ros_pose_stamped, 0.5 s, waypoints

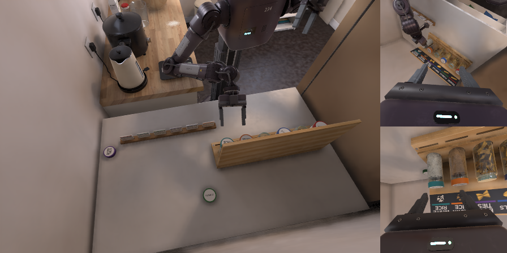R 544 -272 183, 84 -22 -49, 26 97 0, 80. L 332 66 412, 46 -45 -76, -9 83 -54, 80. Base. Camera 884 -531 862, -49 10 -87, 28 96 -4
right_pose: {position: {x: 0.5438, y: -0.2721, z: 0.1834}, orientation: {x: 0.114, y: 0.855, z: -0.064, w: 0.501}}
right_gripper: {position: 0.0803}
left_pose: {position: {x: 0.3323, y: 0.0663, z: 0.4124}, orientation: {x: -0.110, y: 0.933, z: -0.266, w: 0.218}}
left_gripper: {position: 0.0800}
base: {forward: 0.0000, left: 0.0000, turn_left: 0.000}

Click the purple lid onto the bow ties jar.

right_pose: {position: {x: 0.5299, y: -0.4517, z: 0.1612}, orientation: {x: 0.287, y: 0.828, z: -0.156, w: 0.457}}
left_pose: {position: {x: 0.3325, y: 0.0662, z: 0.4122}, orientation: {x: -0.110, y: 0.933, z: -0.266, w: 0.217}}
